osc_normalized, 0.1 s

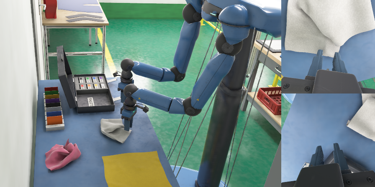R 430 -184 102, 0 0 -100, 71 71 0, 26. L 442 -6 39, 0 0 -100, -58 -82 0, 26. Base. Camera 792 1426 1102, -23 -83 -50, -97 23 8

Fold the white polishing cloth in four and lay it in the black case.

[0.000, 0.000, 0.000, 0.000, 0.000, 0.000, 0.45, 0.002, -0.006, -0.044, 0.000, 0.000, 0.000, 0.45, 0.000, 0.000, 0.000]
